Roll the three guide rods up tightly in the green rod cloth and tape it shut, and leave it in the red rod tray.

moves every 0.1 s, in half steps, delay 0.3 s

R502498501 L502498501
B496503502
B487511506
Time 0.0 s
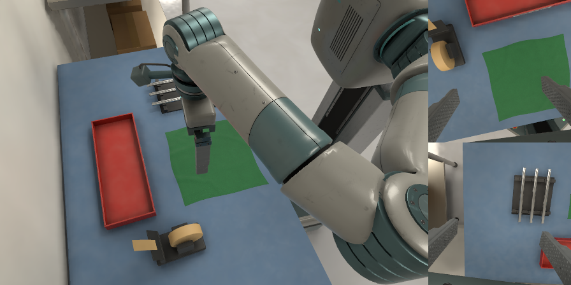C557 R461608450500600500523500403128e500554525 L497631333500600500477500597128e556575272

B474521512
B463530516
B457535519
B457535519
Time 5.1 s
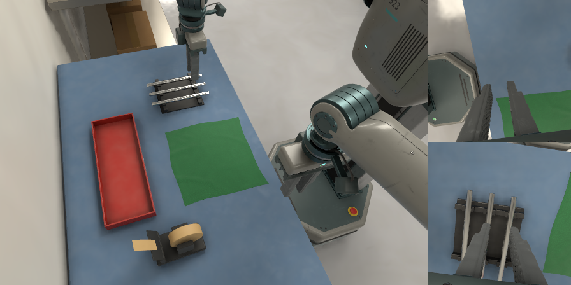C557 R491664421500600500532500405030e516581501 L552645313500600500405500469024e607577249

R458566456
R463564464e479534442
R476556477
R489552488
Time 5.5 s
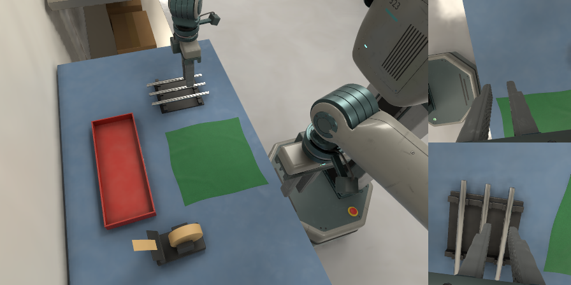C557 R486672416500600500532500405027e512586493 L552645313500600500405500469024e607577249

R497544497
R501538498
R500524500
R502512501
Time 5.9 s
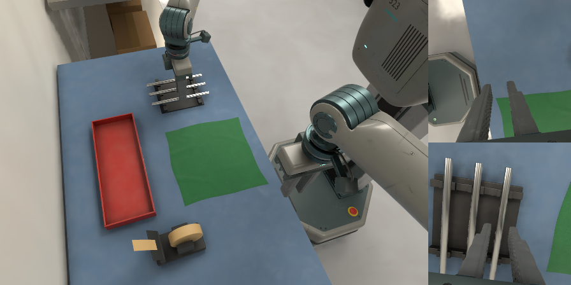C557 R482681412500600500532500405027e511590488 L552645313500600500405500469024e607577249

hold
R502498501500498500473
hold
R502498501
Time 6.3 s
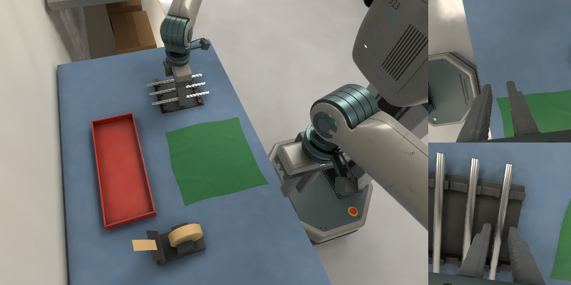C557 R481685412500600500532500405027e510592488 L552645313500600500405500469024e607577249

R502498501500500500500
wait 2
R502478501
R502458501
R506430496500504500500
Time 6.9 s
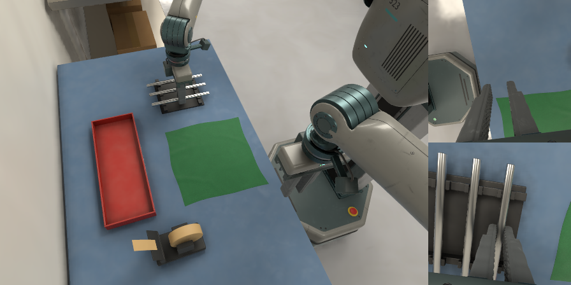C557 R482685412500600500532500405011e510592488 L552645313500600500405500469024e607577249

R513418487500512500500
R529428463500532500500
R546450440500554500500
R562474416500572500500e485480432
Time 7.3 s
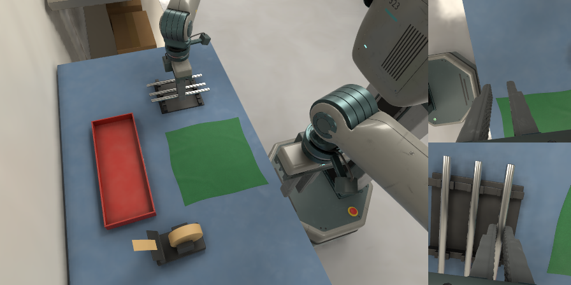C557 R482677411500600500530500405011e511588489 L552645313500600500405500469024e607577249

R571488404500584500500e485484421
R575494399500588500500
R577496397498590499500
R577496397498592499500
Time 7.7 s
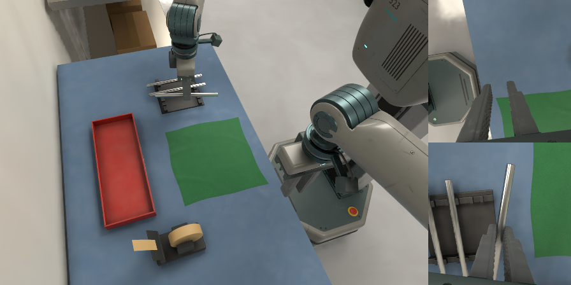C557 R490671400500600500496500400011e509584480 L552645313500600500405500469024e607577249

R580498396498592499500
R580498396498592499500
R578498395498592499500
R575498399500590500500e505496392
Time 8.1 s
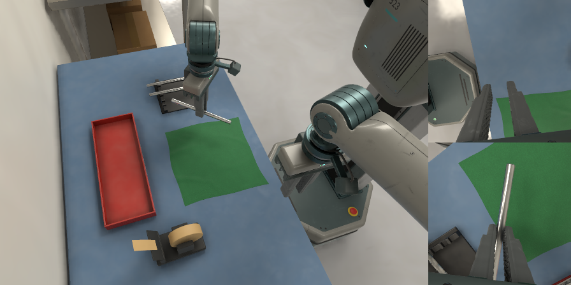C557 R502671383500600500448500414011e507583465 L552645313500600500405500469024e607577249

R570500405500584500500
R557510426499566502500
R540520450497546501500
R524518474497526501500
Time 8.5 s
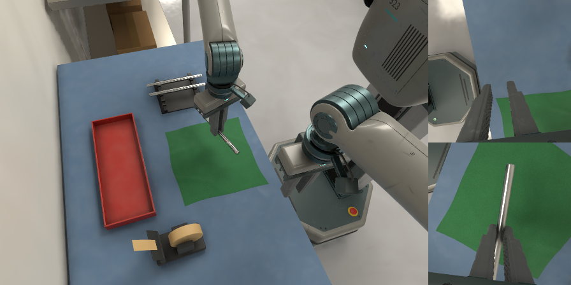C557 R514671366500600501414501449011e508583448 L552645313500600500405500469024e607577249

R510510491498512499500
hold
hold
hold
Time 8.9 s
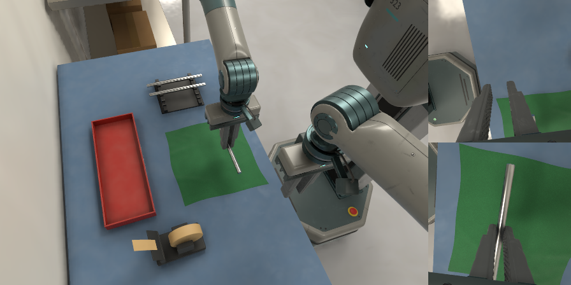C557 R519674360500600500405500468011e509584441 L552645313500600500405500469024e607577249

R501514503
R501530504
R498550506
R496558507
R497556508
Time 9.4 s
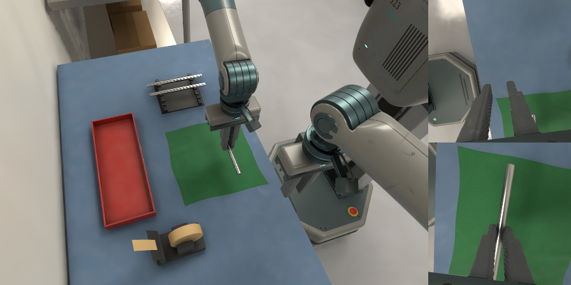C557 R519675360500600500405500469011e509586441 L552645313500600500405500469024e607577249

R498548506
R501536503
R501528503499502502510
R501516503500502500505
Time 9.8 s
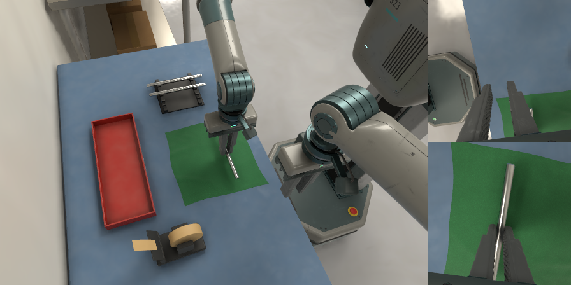C557 R518685360500600500405500469011e508591441 L552645313500600500405500469024e607577249

R501508503
R501502503500500500500
hold
hold
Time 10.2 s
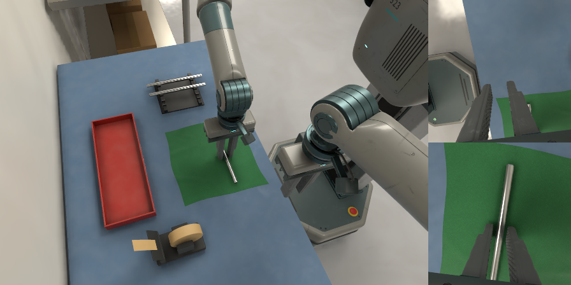C557 R518689360500600500405500469016e508594440 L552645313500600500405500469024e607577249

R501480503
R503456503
R499424508500494500500e499452510
R497406522500486500513e498438525
R483412549500466500500
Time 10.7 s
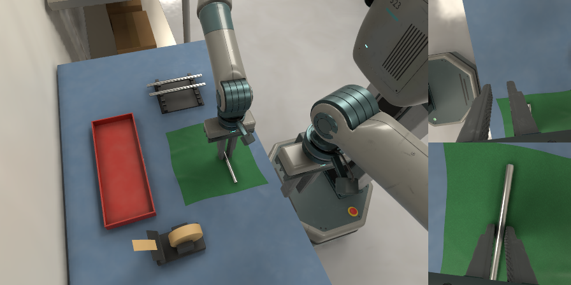C557 R518688360500600500405500469016e508593440 L552645313500600500405500469024e607577249

R470430581500446500500
R457454608500430500500
R450470622500420500500
R448478628500416500500
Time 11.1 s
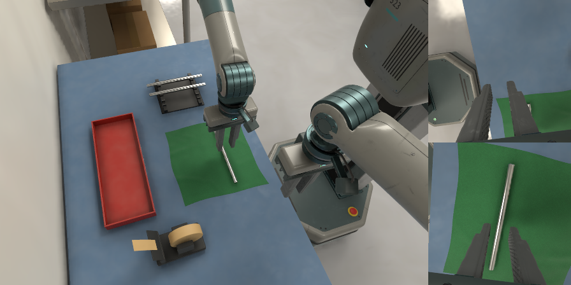C557 R517675364499600500409500459029e508583448 L552645313500600500405500469024e607577249

R447480630503412499500
R447480630503412499500e514492621
R447482630503412499500e520490621
R447482630500412500500
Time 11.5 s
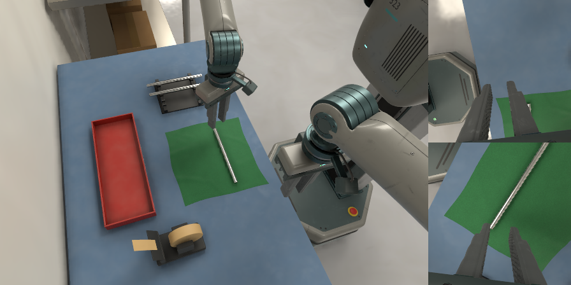C557 R509670383499600499434499425029e508581469 L552645313500600500405500469024e607577249

R447482630500412500500
R450482629502414501500
R452482623502416501500
R458486606502428501500
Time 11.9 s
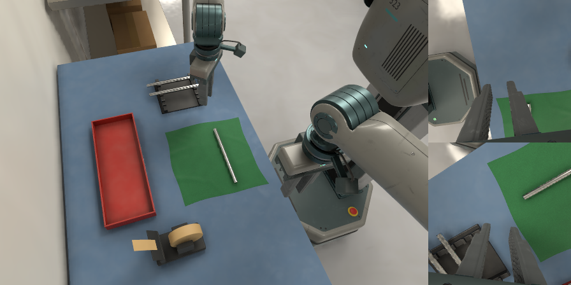C557 R500667403500600499477499403029e511580489 L552645313500600500405500469024e607578249

R468488582502444501500e526498561
R481492550502466501500
R492494525502482501500
hold
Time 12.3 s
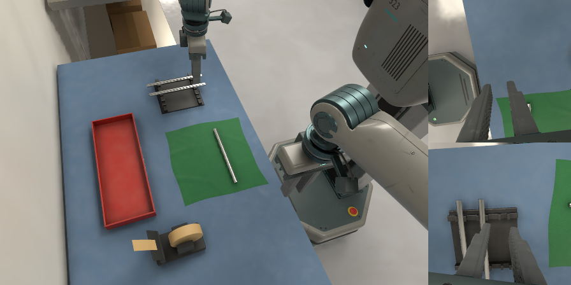C557 R492664422500600499521499402029e517581504 L552645313500600500405500469024e607577249

hold
hold
hold
R489512496
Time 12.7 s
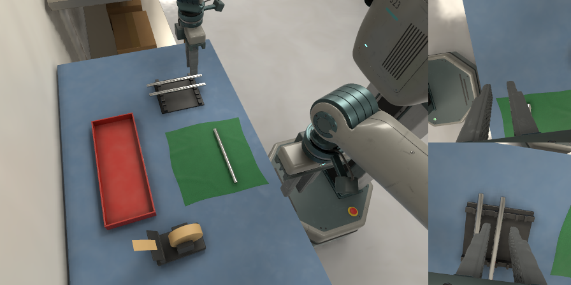C557 R490664427500600500532500405029e518580506 L552645313500600500405500469024e607577249

R475528492
R457550483
R446562479
R444566479
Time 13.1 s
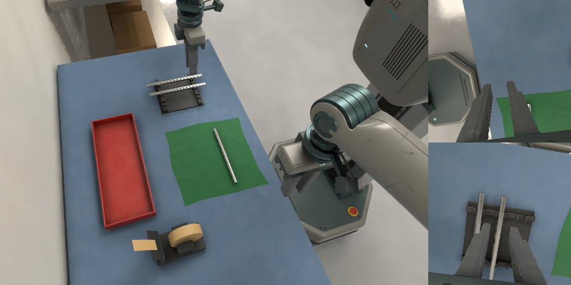C557 R489665426500600500532500405029e517581505 L552645313500600500405500469024e607577249

R453564482
R470556488
R485550493
R494544498
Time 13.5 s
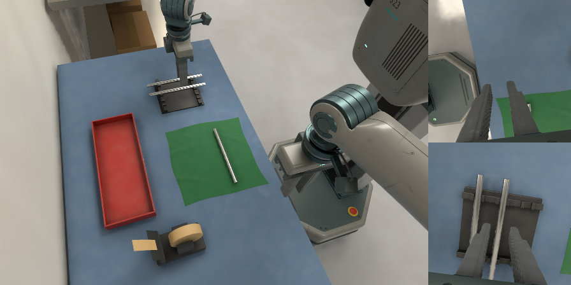C557 R480676423501600500532500405029e514587498 L551645313500600500405500469024e607577249

R499536502
R502524501
hold
hold
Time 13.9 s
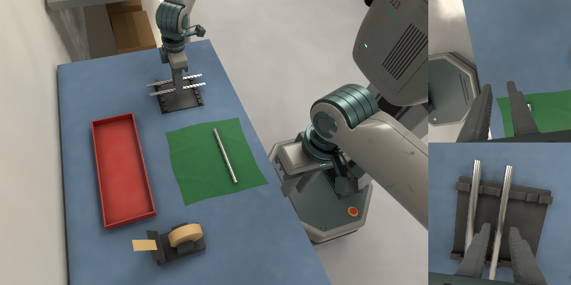C557 R478683422500600500532500405029e513591496 L552645313500600500405500469024e607577249

R502498501500500500470
hold
hold
hold
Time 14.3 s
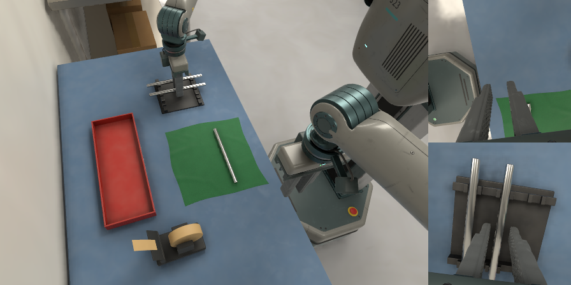C557 R478685422500600500532500405019e513592496 L552645313500600500405500469024e607577249

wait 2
R500478500e499486497 Le497502501
R502458501e501474503
R506430496499504502500e502462501
R515418486500512500500e501460498
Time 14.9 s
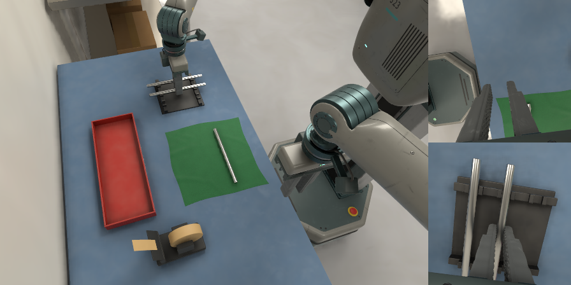C557 R478685422500600500532500405011e513592496 L552645313500600500405500469024e607577249

R536428457500532500500e494464479
R556450428500554500500e485472451
R578476402500574500500e479480430
R588490389500584500500
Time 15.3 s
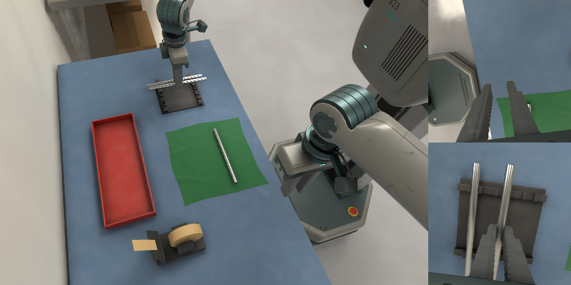C557 R480674420500600500526500404011e513586496 L552645313500600500405500469024e607577249

R593492382498590499500
R595496380498592499500
R597498381498592499500
R597498381498592499500e485496381
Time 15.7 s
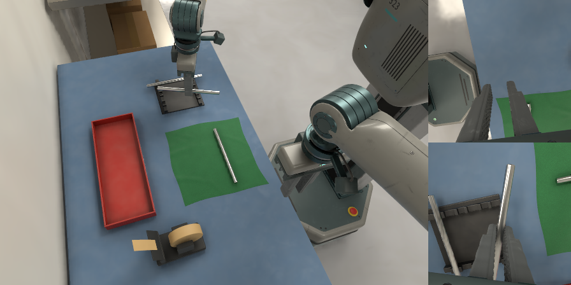C557 R492671403499600501484500401011e510583484 L552645313500600500405500469024e607577249

R597498381498592499500
R595498380498592499500
R592498383498590499500
R587502392498584499500
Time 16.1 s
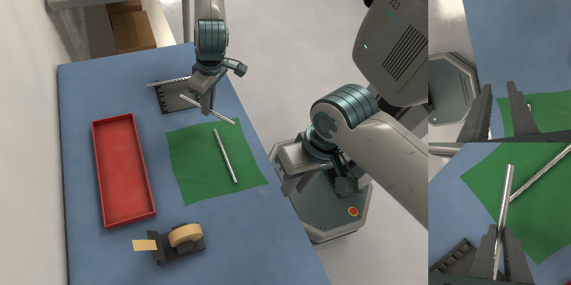C557 R507671384500600500438500422011e507582466 L552645313500600500405500469024e607577249

R569510416498566499500
R549518443498546499500
R527518471498526499500
hold
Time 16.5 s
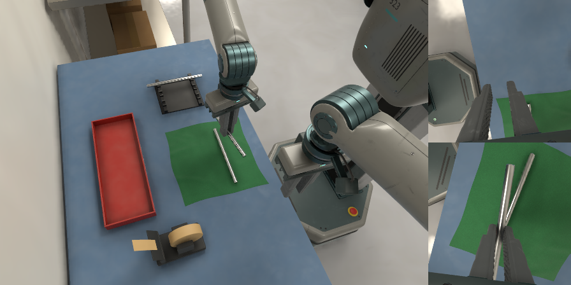C557 R521672366500600500409500458011e508582447 L552645313500600500405500469024e607577249

hold
R502498501
hold
hold
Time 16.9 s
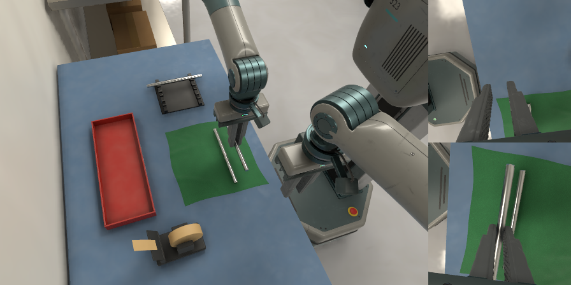C557 R524674362500600500405500469011e508584443 L552645313500600500405500469024e607577249

R502512501
R501530503e501514492
R501550503e501530485
R499558502
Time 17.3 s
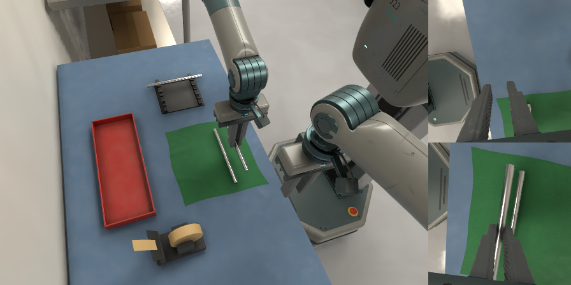C557 R524675362500600500405500469011e508585443 L552645313500600500405500469024e607577249

R499556502
R501548503
R501536503499500502500
R501528503499500502510
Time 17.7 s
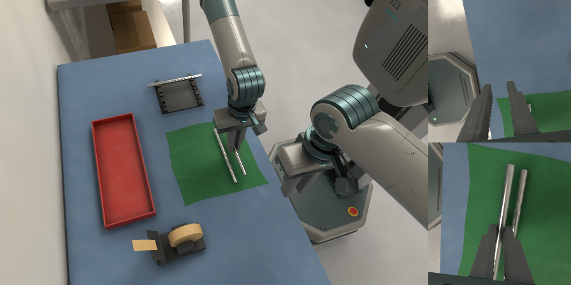C557 R524683362500600500405500469011e508589442 L552645313500600500405500469024e607577249

R501518503499500502505
hold
R501502503500500500500
hold
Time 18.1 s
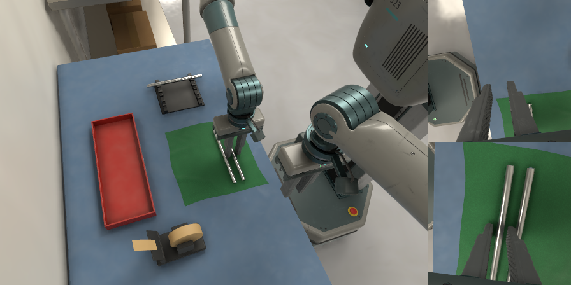C557 R524689362500600500405500469016e508593441 L552645313500600500405500469024e607577249

hold
R501480503
R503454503
R499422510500496500500
R492406523500486500513
R476414557500466500500
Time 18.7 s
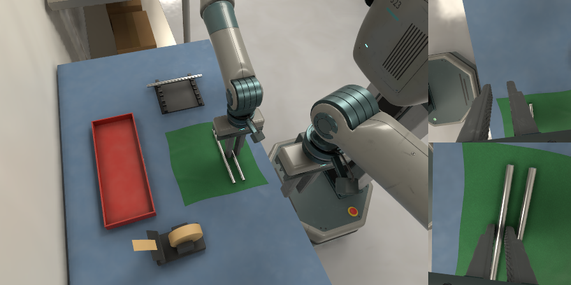C557 R524688362500600500405500469016e508592441 L552645313500600500405500469024e607577249

R457432591500446500500
R441454624500428500500e496468630
R432470639500418500500
R430476645502414501500
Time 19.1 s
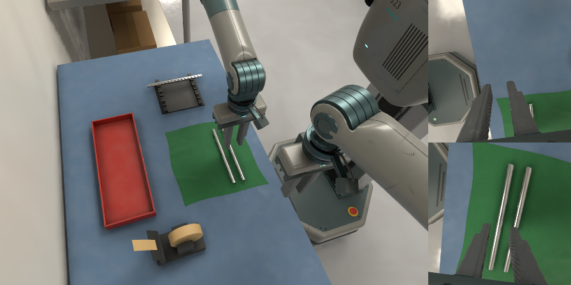C557 R522675367499600500409499459029e507583450 L552645313500600500405500469024e607577249

R431480648503412499500
R431480648503410499500
R428482649503410499500e531494639
R427482648502410501500
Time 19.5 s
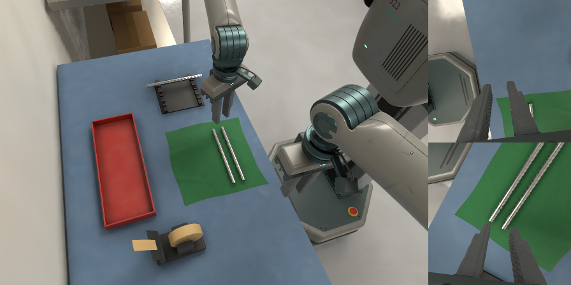C557 R511670388499600499435499424029e508580474 L552645313500600500405500469024e607577249

R427482648502412501500
R430482645502412501500
R434482638502416501500
R446484615502430501500
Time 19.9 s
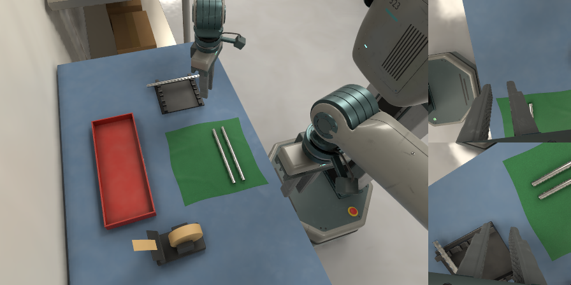C557 R499667411500600500479500402029e514580496 L552645313500600500405500469024e607577249

R460488586500448500500e528500554
R476492551502468501500
hold
hold
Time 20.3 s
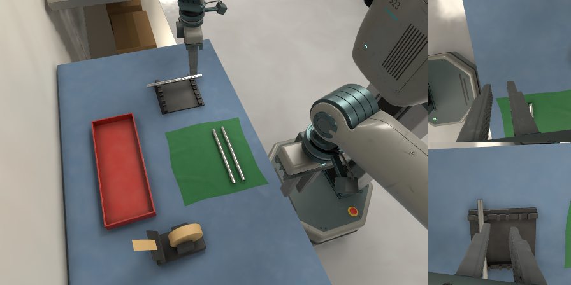C557 R489664432500600500522500403029e520581511 L552645313500600500405500469024e607577249

hold
hold
R491512497
R475528492
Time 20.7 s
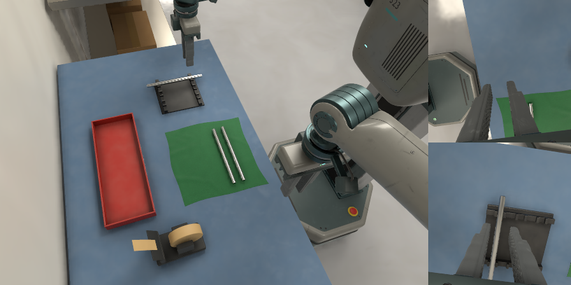C557 R486664437500600500532500405029e521580513 L552645313500600500405500469024e607577249

R456550485
R445562481
R446566479
R455564485
